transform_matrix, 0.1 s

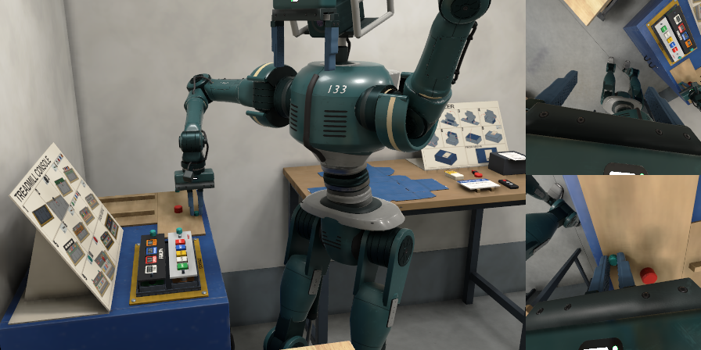R 242 -347 922, 0 0 -100, 82 -58 0, 14. L 379 172 1385, 0 0 -100, 0 -100 0, 110. Base. Camera 1129 798 1472, -68 -67 -30, -70 72 -2
right matrix: 0.575 0.818 -0.004 0.242 0.818 -0.575 0.000 -0.347 -0.002 -0.003 -1.000 0.922; gripper: 0.014
left matrix: 1.000 0.000 0.001 0.379 0.000 -1.000 0.000 0.172 0.001 0.000 -1.000 1.385; gripper: 0.110
base: 0.000 0.000 0.000

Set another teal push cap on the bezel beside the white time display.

right matrix: 0.576 0.818 -0.003 0.243 0.818 -0.576 0.001 -0.347 -0.001 -0.003 -1.000 0.941; gripper: 0.000
